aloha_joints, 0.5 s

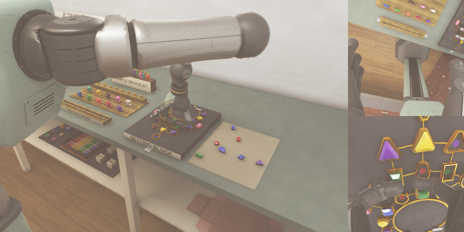R joints 91 57 -111 111 -66 -4 66, 471 -280 32, 4 10 -99, 24 97 10, 10, tips 0 -13 123, 23 99 133, 0 15 131, -23 101 131. L joints 152 4 -140 72 -84 69 -139, 540 142 494, 0 0 -100, 0 -100 0, 126, tips 0 76 145, 23 -74 147, 0 -74 147, -23 -74 147. Torso joints 728. Base. Camera -313 -558 589, 80 29 -53, 33 -94 -1
[2.650, 0.075, -2.451, 1.258, -1.471, 1.209, -2.428, 1.00, 0.000, 0.076, 0.145, 0.023, -0.074, 0.147, 0.000, -0.074, 0.147, -0.023, -0.074, 0.147, 1.592, 0.996, -1.930, 1.931, -1.145, -0.077, 1.150, 0.08, 0.000, -0.013, 0.123, 0.023, 0.099, 0.133, 0.000, 0.015, 0.131, -0.023, 0.101, 0.131, 0.728, 0.000, 0.000, 0.000]

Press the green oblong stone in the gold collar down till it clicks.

[2.654, 0.079, -2.445, 1.265, -1.473, 1.206, -2.424, 1.00, 0.000, 0.076, 0.145, 0.023, -0.074, 0.147, 0.000, -0.074, 0.147, -0.023, -0.074, 0.147, 1.658, 1.071, -1.942, 1.922, -1.185, -0.015, 1.023, 0.20, 0.000, -0.024, 0.133, 0.023, 0.103, 0.129, 0.000, 0.017, 0.130, -0.023, 0.103, 0.129, 0.728, 0.000, 0.000, 0.000]
